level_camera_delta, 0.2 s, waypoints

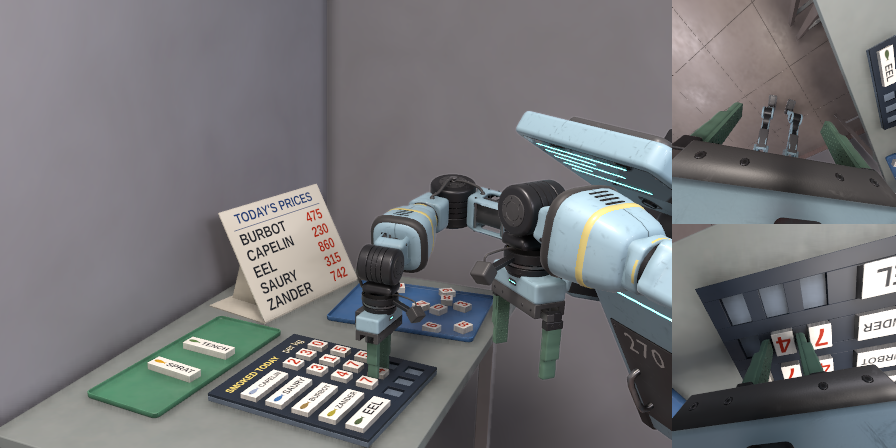R 85 707 1426, 0 100 0, -47 0 -88, 34. L 263 492 1043, 0 100 0, -34 0 94, 110. Base. Camera 741, 0 28 96, 100 0 0

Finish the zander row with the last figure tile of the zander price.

R502482504500496500512 L500500500 B500500500
